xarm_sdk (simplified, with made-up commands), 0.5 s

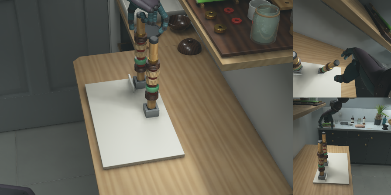R 629 143 344, 0 0 -100, 100 3 0, 72, tips 15 5 125, 23 93 124, 6 91 125, -10 41 65, -22 40 59. Base. Camera 815 -1091 1061, -12 78 -62, 99 15 1
arm.set_servo_cartesian([628.6, 142.8, 343.8, 180.0, 0.1, 91.5])
arm.set_gripper_position(639)
arm.move_thumb(14.9, 4.8, 124.8)
arm.move_index(23.5, 93.3, 124.1)
arm.move_middle(6.0, 90.5, 125.1)
arm.move_ring(-9.8, 40.7, 65.5)
arm.move_little(-21.6, 39.7, 59.1)
base.move(0.0, 0.0, 0.0)

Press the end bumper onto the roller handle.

arm.set_servo_cartesian([510.7, 112.8, 351.7, 180.0, 0.1, 91.5])
arm.set_gripper_position(625)
arm.move_thumb(14.8, 5.0, 124.9)
arm.move_index(23.9, 89.9, 125.0)
arm.move_middle(5.9, 90.1, 125.3)
arm.move_ring(-9.8, 40.7, 65.1)
arm.move_little(-20.6, 38.8, 59.8)
base.move(-0.2, 0.1, 0.0)
